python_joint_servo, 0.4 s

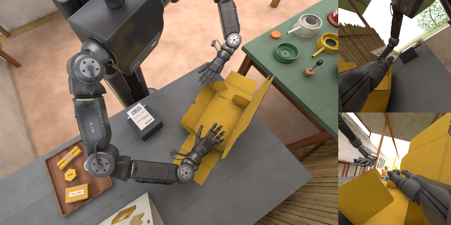R joints 39 45 -59 80 141 -57 -69, 466 -105 47, -27 67 -69, 42 73 54, 40, tips 58 73 73, 29 123 78, 5 130 85, -19 124 79, -42 104 68. L joints 50 71 -83 112 143 -46 -90, 336 154 57, -15 -47 -87, -3 88 -47, 25, tips 47 -87 63, 23 -120 82, 4 -129 86, -15 -119 85, -34 -105 70. Torso joints 709. Base. Camera 489 -330 800, -25 29 -92, 83 55 -6
right.servo_j([0.680, 0.786, -1.032, 1.394, 2.467, -0.993, -1.204])
right.gripper.move(0.040)
right.move_thumb(0.058, 0.073, 0.073)
right.move_index(0.029, 0.123, 0.078)
right.move_middle(0.005, 0.130, 0.085)
right.move_ring(-0.019, 0.124, 0.079)
right.move_little(-0.042, 0.104, 0.068)
left.servo_j([0.868, 1.237, -1.448, 1.958, 2.491, -0.805, -1.575])
left.gripper.move(0.025)
left.move_thumb(0.047, -0.087, 0.063)
left.move_index(0.023, -0.120, 0.082)
left.move_middle(0.004, -0.129, 0.086)
left.move_ring(-0.015, -0.119, 0.085)
left.move_little(-0.034, -0.105, 0.070)
torso.move(0.709)
base.move(0.000, 0.000, 0.000)

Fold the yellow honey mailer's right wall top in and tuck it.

right.servo_j([0.686, 0.769, -1.044, 1.359, 2.473, -1.014, -1.183])
right.move_thumb(0.058, 0.074, 0.073)
right.move_index(0.028, 0.122, 0.079)
right.move_middle(0.005, 0.132, 0.082)
right.move_ring(-0.019, 0.124, 0.078)
right.move_little(-0.046, 0.100, 0.072)
left.servo_j([0.871, 1.119, -1.428, 1.784, 2.522, -0.868, -1.572])
left.move_index(0.023, -0.120, 0.081)
left.move_middle(0.004, -0.129, 0.085)
left.move_ring(-0.015, -0.121, 0.082)
